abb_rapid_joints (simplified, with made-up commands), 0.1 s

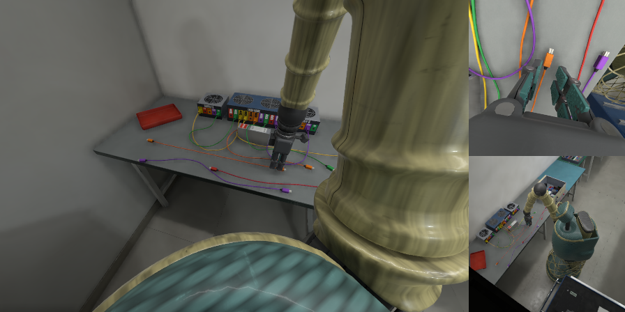R joints 161 -2 -28 143 27 -24 81, 419 -382 47, -1 1 -100, -73 68 1, 29. Torso joints 478. Base. Head -27 46. Camera 122 -36 527, 62 -31 -72, -45 -89 0
MoveAbsJ [160.9,-1.7,-28.1,142.9,27.1,-23.8,81.3], v10, fine, tool0;
g_MoveTo 28.6;
Set_torso [477.6];
Set_base [0.0,0.0,0.0];
Set_head [-26.9,46.4];

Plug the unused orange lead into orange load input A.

MoveAbsJ [158.9,0.1,-27.5,142.7,27.9,-21.2,80.9], v150, fine, tool0;
Set_head [-26.7,46.4];
